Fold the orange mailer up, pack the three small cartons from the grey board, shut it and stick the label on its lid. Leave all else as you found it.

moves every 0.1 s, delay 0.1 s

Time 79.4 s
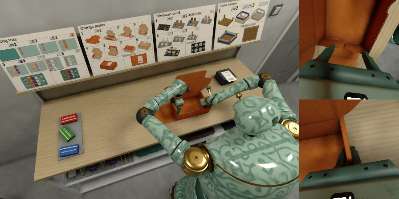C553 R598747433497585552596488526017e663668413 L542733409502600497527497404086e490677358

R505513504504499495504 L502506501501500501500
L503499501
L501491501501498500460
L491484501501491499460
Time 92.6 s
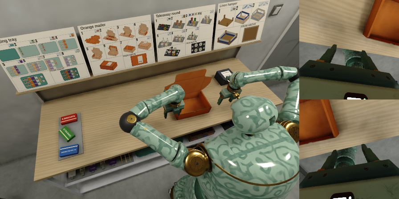C553 R617713406499600500596501528074e686646400 L529713381500600500596500528075e472652333

B507536510
B508542512
B509549513
B509555515
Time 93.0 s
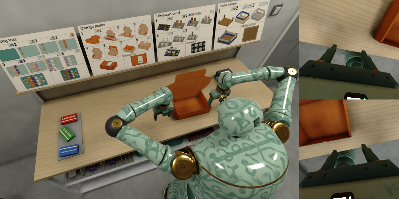C553 R597713404499600500595501531074e665646401 L510713376501600500595500531075e453652327

B510559517
B511563518
B512567519
B512570520
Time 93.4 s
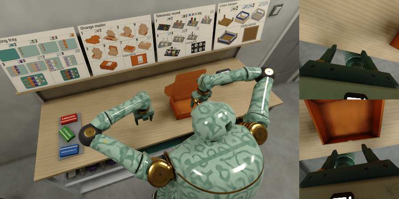C553 R566713400499600500594501535074e633646400 L480713368501600500593499536075e425652315

B513572520
B513574520
B513574521
B512573521
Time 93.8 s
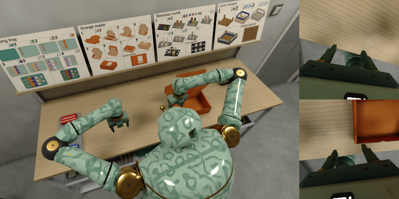C553 R529713393499600500591501541074e596646397 L445713356501600500591499541075e393652300

B512573521
B512571520
B512568519
B512564518
